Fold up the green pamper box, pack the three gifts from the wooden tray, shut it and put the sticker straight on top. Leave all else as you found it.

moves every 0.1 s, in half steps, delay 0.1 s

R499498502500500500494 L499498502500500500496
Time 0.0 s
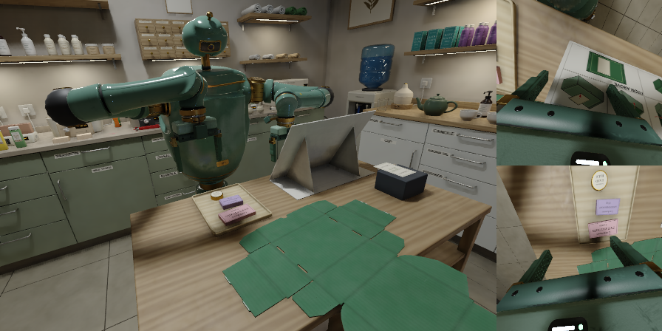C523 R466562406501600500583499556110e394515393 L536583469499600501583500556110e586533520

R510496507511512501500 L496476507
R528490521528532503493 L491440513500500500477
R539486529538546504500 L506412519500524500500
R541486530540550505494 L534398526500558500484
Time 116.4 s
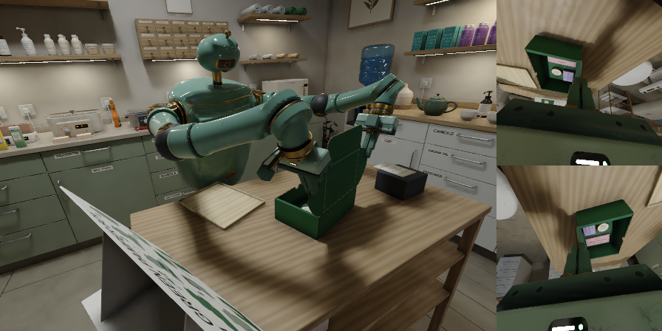C523 R538568373535588532433499575002e456538386 L592567423466588468569500427002e579539502

R486500525498554499500 L478496516497444498500
R483500532498572496500 L471496519496426499500
R485502541496582495500 L462496517493418500500
R488502546498588493500 L456496515490412497500
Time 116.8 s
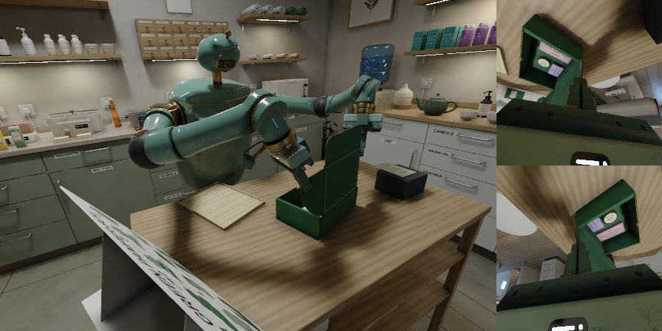C523 R535568378548587511474502597002e442541382 L587568426486588454594497466002e586543516

R493504550497590490500 L453500510487410498500
R499508549496590489500 L450502503484410498500
R504510548495584484500 L451504499478416499500
R507514545493576480500 L454506498475424496500
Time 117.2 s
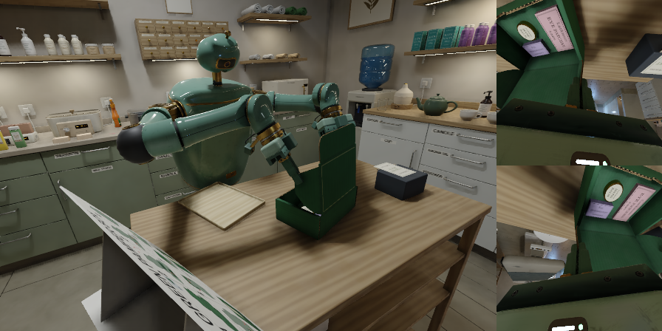C523 R534569387550582473543504590002e437537381 L578569428524583449594495535002e588541523

R505518541491564476500 L457510498470438493500
R501520533485544474500 L464514501468458489500
R491526528478522473500 L470520507466480482500
R486534525469506472500 L474526515465494474500
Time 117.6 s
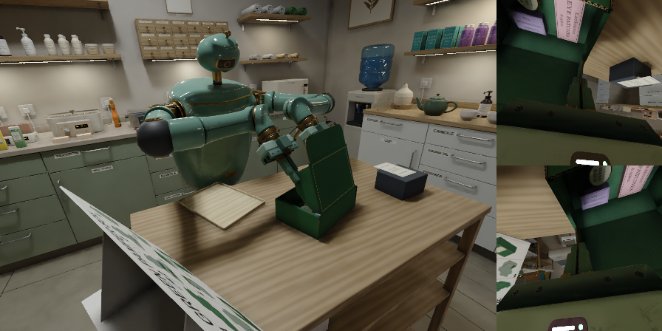C523 R534573395548568445577497563002e447534383 L570573429552568449569501572002e585539514

R485538524465498474500 L476530519464502471500
R486538519465498474500 L478532516465504469500e496558509
R490538517466498475500 L482530511467504471500e492552504
R492536514471498479500e506572512 L483528510472504474500
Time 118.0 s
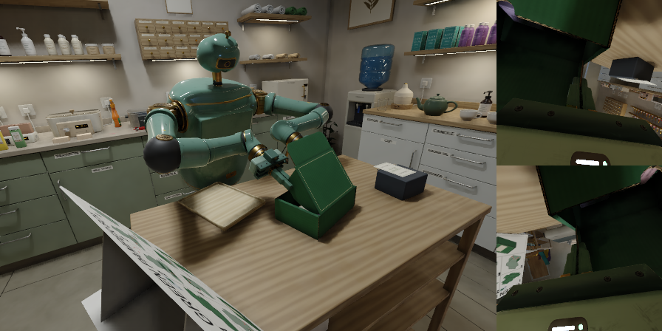C523 R531580399560540431577494563002e449545384 L567580433565541436569504573002e584550515

R494528511476498485500e500564513 L485520506476504479500
R497522508481500488500e500546513 L488514503482504484500
Re503524510
hold
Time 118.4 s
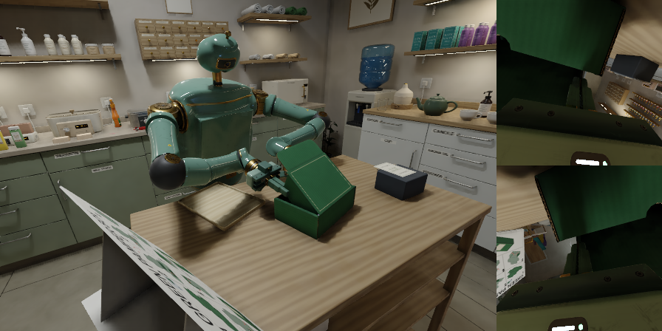C523 R529585401564521426576492564002e449558386 L565585434570522432569506572002e582560515

hold
L494496498500506497522
hold
hold
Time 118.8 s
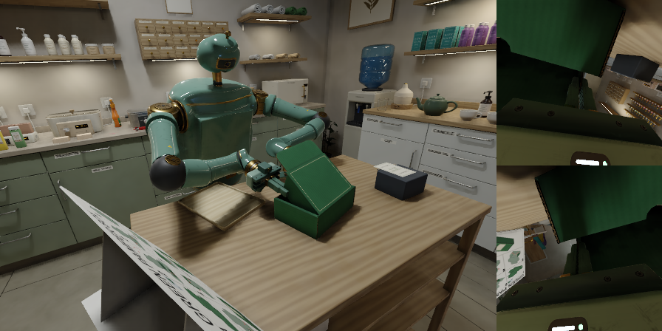C523 R529586401564521426576493564002e448559386 L565585434569522431570505571020e582560515

hold
L496498502
L476490525
L461484549503500502492
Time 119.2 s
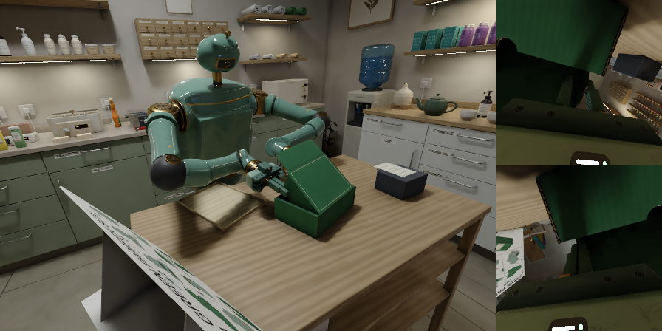C523 R529586401564521426576493565002e449559386 L564585435568521430571505570024e582560515

L497486560520504513500
L547486555539508521488
L555458536547506530500e544384565
L536424515549502539495e526374532
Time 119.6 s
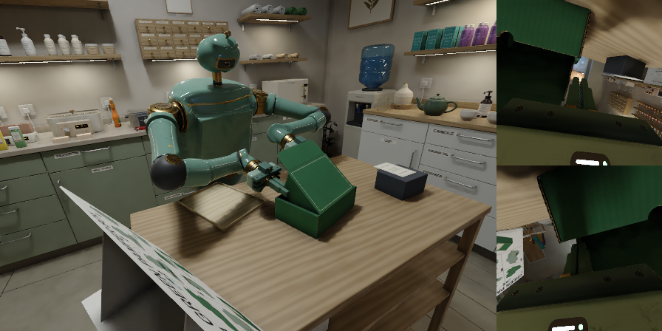C523 R530586401564521426576494565002e449558386 L566581446562542433573500568003e586557526

L514398498543500539500e508378503
R498502499500500500500 L496392489537500535500
L475398474531500528500
R500500500 L453418453520500517500
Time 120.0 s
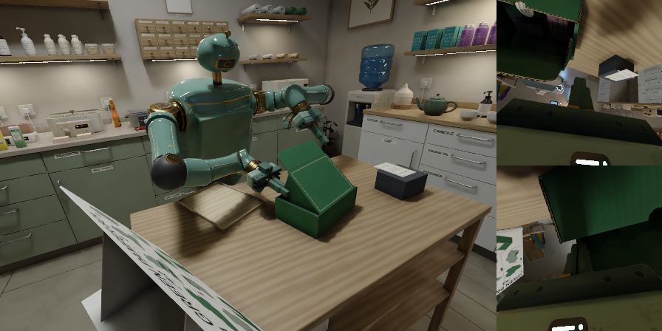C523 R530586401564521426576495565002e449558387 L567560446545574450574500567000e589531528

L423460425487500488500
L402500417459500465500
L421530456468500473500
L454546501490502493500
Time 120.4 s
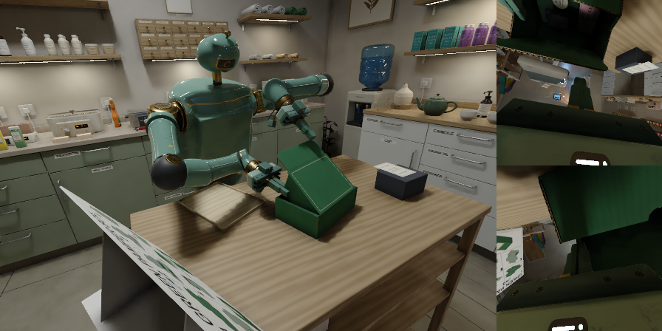C523 R530586401564521426576494565002e449558387 L551555431553563443574499568000e580519508

L478550519502502504500
L486548515505500506500
L491550508507500508500
L498552503508502506500e507542498
